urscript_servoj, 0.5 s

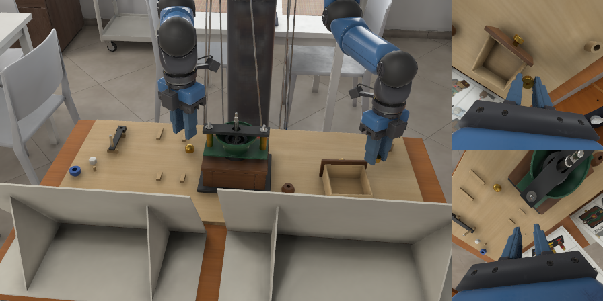R joints -11 25 84 0 -109 44, 569 -119 176, 0 0 -100, 54 84 0, 27. L joints 14 16 84 1 -97 19, 534 325 101, 5 0 -100, -53 85 -3, 24. Torso joints 800. Base. Camera 1393 53 787, -78 -7 -63, -9 100 0
servoj([-0.1925, 0.4349, 1.4667, 0.0047, -1.9022, 0.7693]) # right
rq_move(183) # right
servoj([0.2409, 0.2829, 1.4582, 0.0139, -1.6913, 0.3234]) # left
rq_move(191) # left
set_torso([0.800])
set_base([0.000, 0.000, 0.0000])

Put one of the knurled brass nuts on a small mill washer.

servoj([0.0170, 0.6247, 1.0722, -0.0012, -1.6942, 0.1296]) # right
rq_move(150) # right
servoj([-0.0204, 0.3302, 1.5858, 0.0024, -1.8563, 0.6817]) # left
rq_move(255) # left
set_base([0.000, 0.000, 0.0002])
